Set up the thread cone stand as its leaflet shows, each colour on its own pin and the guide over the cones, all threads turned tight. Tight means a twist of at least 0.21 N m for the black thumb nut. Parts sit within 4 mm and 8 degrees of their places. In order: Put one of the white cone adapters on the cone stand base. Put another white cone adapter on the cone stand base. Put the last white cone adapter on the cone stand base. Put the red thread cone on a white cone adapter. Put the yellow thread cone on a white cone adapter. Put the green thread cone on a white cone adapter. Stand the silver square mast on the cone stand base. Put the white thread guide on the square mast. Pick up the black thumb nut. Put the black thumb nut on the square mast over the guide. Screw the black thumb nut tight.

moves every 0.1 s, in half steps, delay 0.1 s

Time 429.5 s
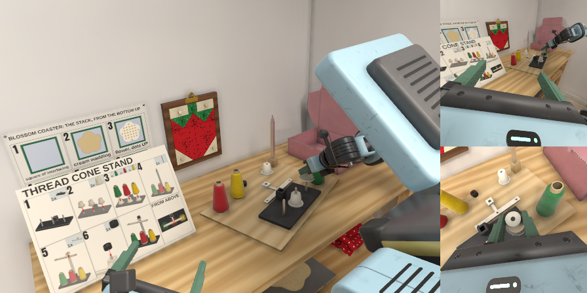C524 R566631480468564570591500541034e660595453 L471592344517507598594528482110e500645255

R500530500
R500542500e500516500
R501548499e500516500
R501548499
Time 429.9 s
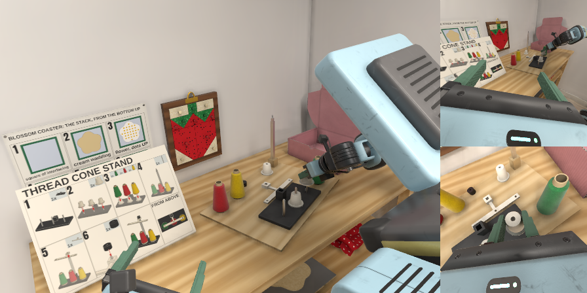C524 R566637480468564570591500541034e660598453 L471592344517507598594528482110e500645255

R500542500
R500530500
R500516500
R500506500
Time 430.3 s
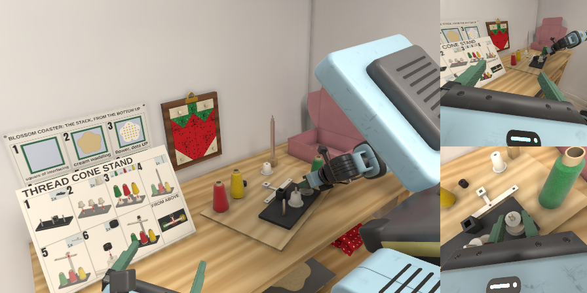C524 R566646480468564570591500541034e659602453 L471592344517507598594528482110e500645255

hold
hold
R500506500499500501516
hold
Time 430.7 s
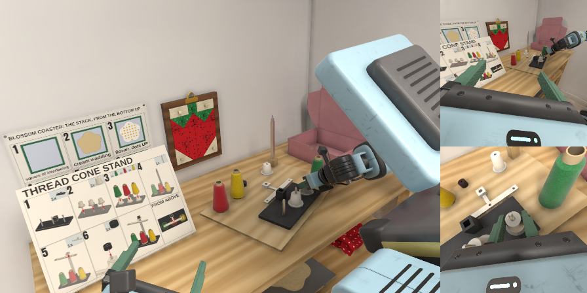C524 R566646480468564570591500541036e659602453 L471592344517507598594528482110e500645255

R501500501
hold
R502494496
R505486487
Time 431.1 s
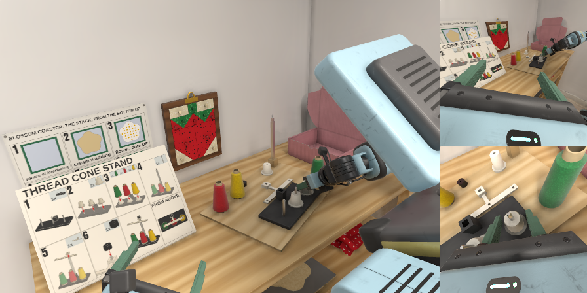C524 R566646480468564570591500541050e660602453 L471592344517507598594528482110e500645255

R512470472
R520450457
R509444475501496499500e508468500
R482448525501492499500e501468501
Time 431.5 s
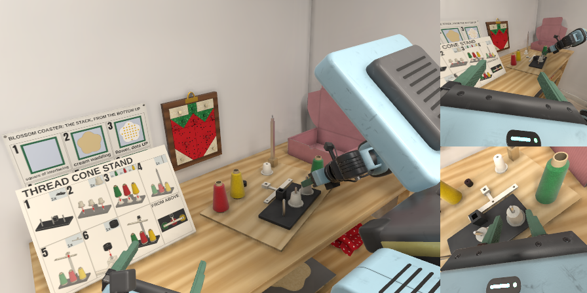C524 R569638473468564570591500542050e662600453 L471592344517507598594528482110e500645255

R458464569500490500500e484480501
R448482590499488501500e476492501
R445494596500488500500e463498502
R445504596500490500500e459504500
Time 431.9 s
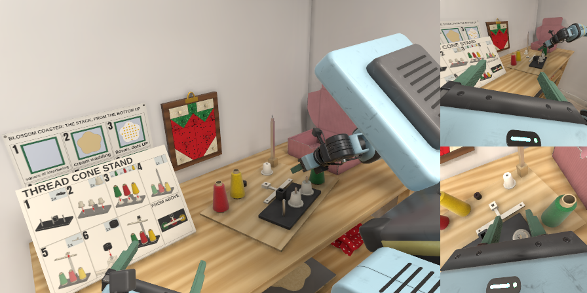C524 R560632488463564567587500549050e659595453 L471592344517507598594528482110e500645255

R445508596500490500500e449506498
R445510596501490501500e444508495
R449520586501492501500e437514494
R457522571501494501500e439514491
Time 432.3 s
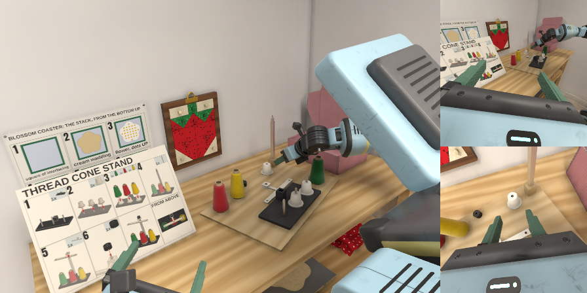C524 R549634509458565564584500555050e648596453 L471592344517507598594528482110e500645255

R470520550
R484514526
R493510510
hold
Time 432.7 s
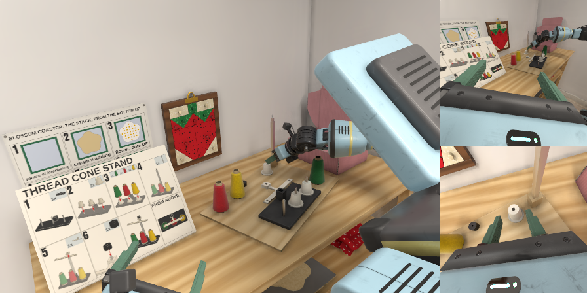C524 R543638518457565563583500556050e637598451 L471592344517507598594528482110e500645255

hold
hold
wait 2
R496510507
R490522515
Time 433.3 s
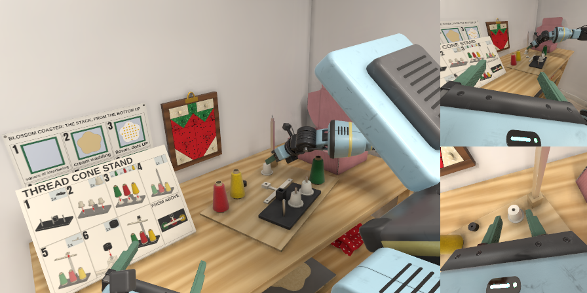C524 R543638519457564563583500556050e637599451 L471592344517507598594528482110e500645255

R479534525
R475542532
R478540532
R484532526501500499460
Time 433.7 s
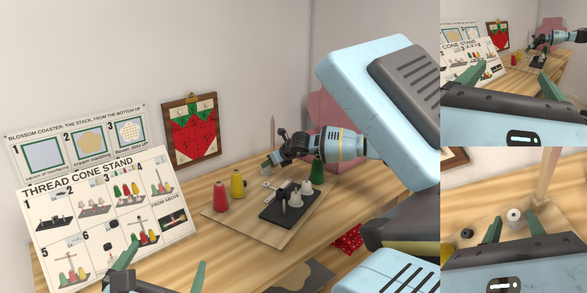C524 R539646524457565563582500557050e629603449 L471592344517507598594528482110e500645255

R488518517501500501460
R494510508501500501460
R498504504500500500466
hold
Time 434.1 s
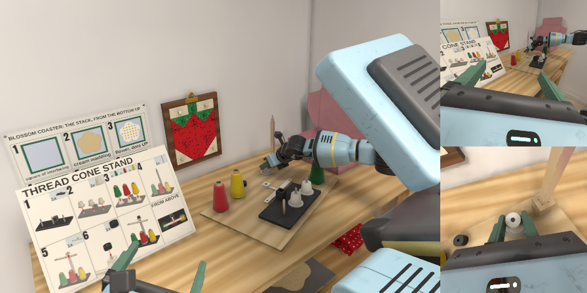C524 R537649527456564563582500557033e621606445 L471592344517507598594528482110e500645255

hold
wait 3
R500492500
R502476496500498500500
R506452478500492500500
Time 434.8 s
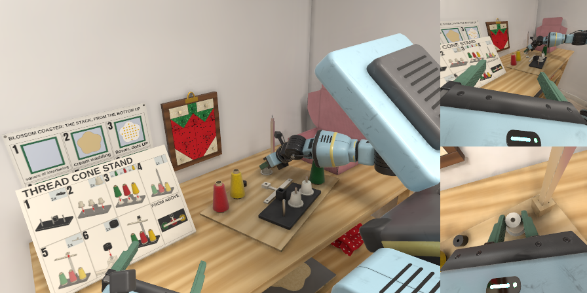C524 R537649527457564563582500557033e621605445 L471592344517507598594528482110e500645255

R513440455500486500500
R516442433500480500500
R518454414499474499500
R521462403499470499500e586476518
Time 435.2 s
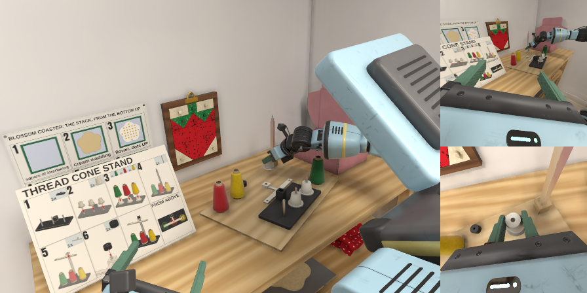C524 R539638519451564559577500564033e634600450 L471592344517507598594528482110e500645255

R523468396497468500500e580478512
R523470393497468500500e575482507
R523472393500468500500e564486503
R523474390500466500500e558488500
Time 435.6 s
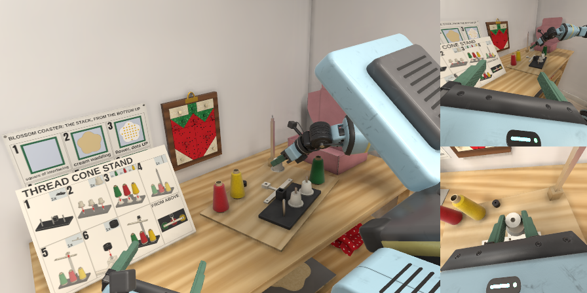C524 R543630497439564546560500580033e652595453 L471592344517507598594528482110e500645255

R522476389499466499500e555488497
R522478389497466500500e548488496
R520482387497466500500
R520486387500466500500
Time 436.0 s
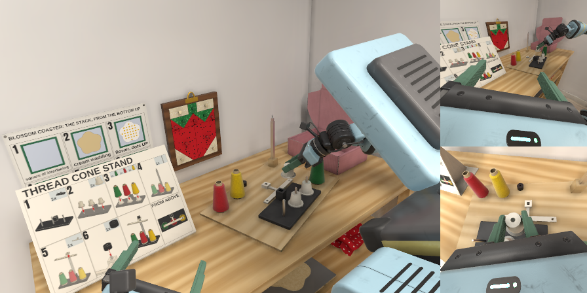C524 R548624473429564530539500592033e664593453 L471592344517507598594528482110e500645255

R519490389500466500500
R510500403499470499500
R502508421499476499500e500498500
R497512450500484500500
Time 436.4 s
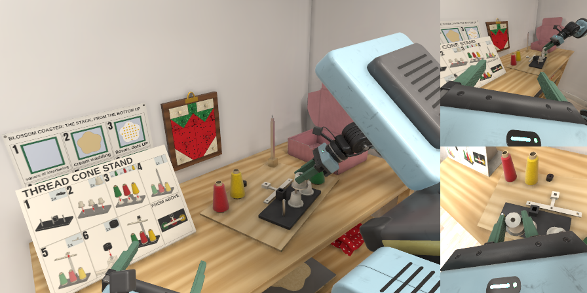C524 R551622450424564513517499599033e669593452 L471592344517507598594528482110e500645255

R496510479
R496506493
R499504499
hold
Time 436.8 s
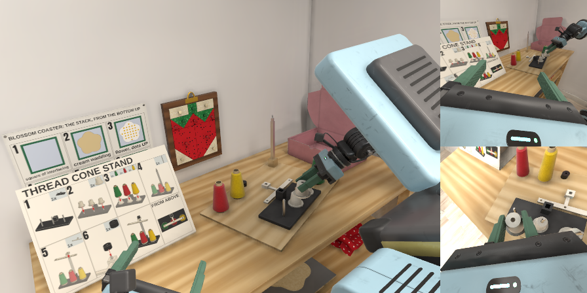C524 R551625444424564508510499600033e669593452 L471592344517507598594528482110e500645255

hold
hold
hold
R487500501
R477502502
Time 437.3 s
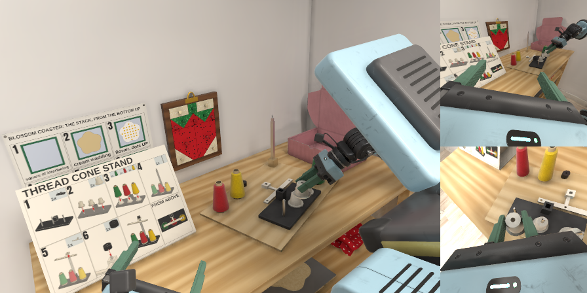C524 R551625444424564508510499600033e669593452 L471592344517507598594528482110e500645255

R465504503
R457504504
R455506504
R460508504
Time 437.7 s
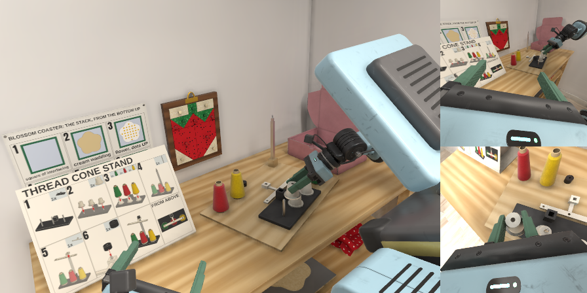C524 R542626445424564508510500600033e661594453 L471592344517507598594528482110e500645255

R473510503
R486510502
R494512500
R499514499e500500500
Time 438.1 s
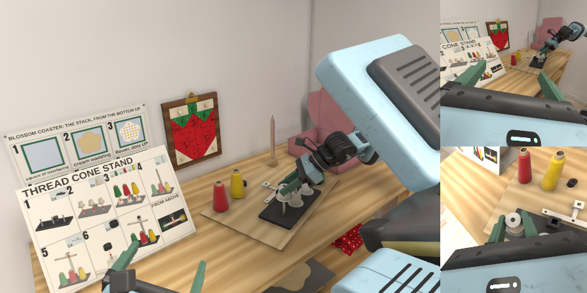C524 R537628445424564508510500600033e655595453 L471592344517507598594528482110e500645255

R500516500
R500512500
R500508500
hold
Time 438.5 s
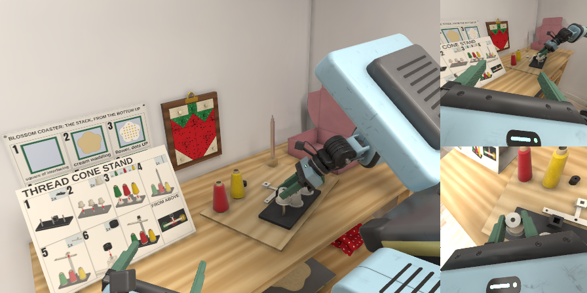C524 R537631445424564508510499600033e655596453 L471592344517507598594528482110e500645255

hold
R500514500
R499530501
R499544501
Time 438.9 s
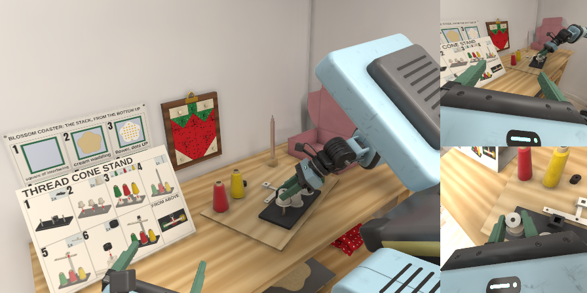C524 R537633445424564508510499600033e655597453 L471592344517507598594528482110e500645255

R500548500
R500548500
R500542500
R500530500e500508500
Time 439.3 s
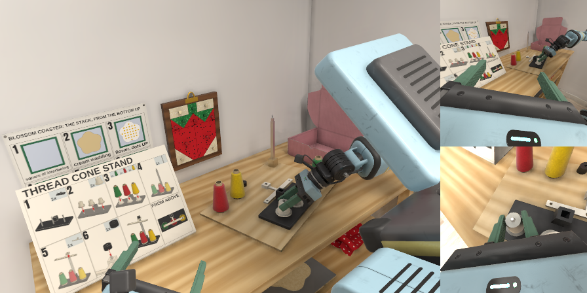C524 R537643445424564508510500600033e655603453 L471592344517507598594528482110e500645255

R499518501e497504500
Re500502500
hold
hold
R500504500500498500517
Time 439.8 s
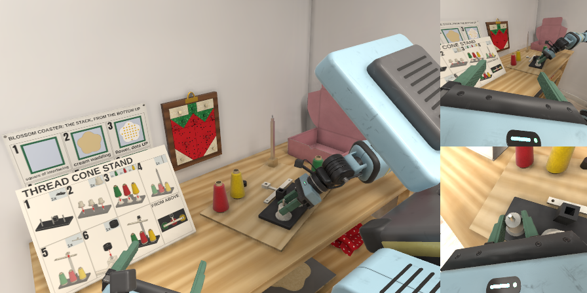C524 R537646445424564508510500600033e655604453 L471592344517507598594528482110e500645255

hold
hold
hold
hold
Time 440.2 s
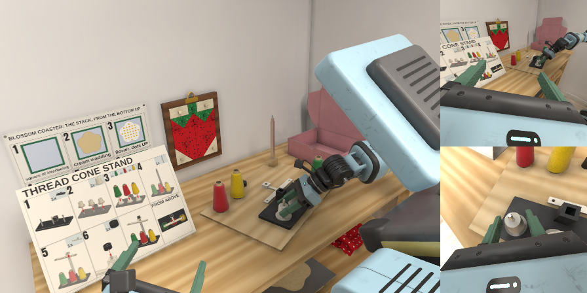C524 R537646445424564507509500600050e655604453 L471592344517507598594528482110e500645255

R507492499
R518482499
R533468500
R538454497500502500515
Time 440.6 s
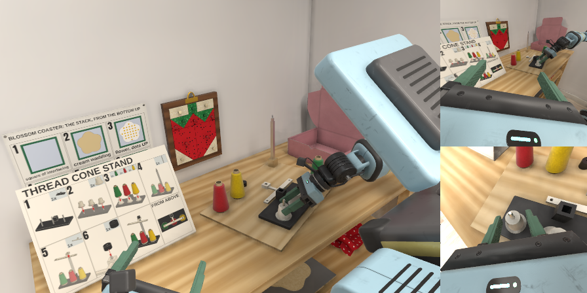C524 R540644445424564507509500600050e657603453 L470592344517507598594528482110e500645255

R518438502499510501500
R486434511500518503500e483468502
R446444518501524504500
R419458522501528504500
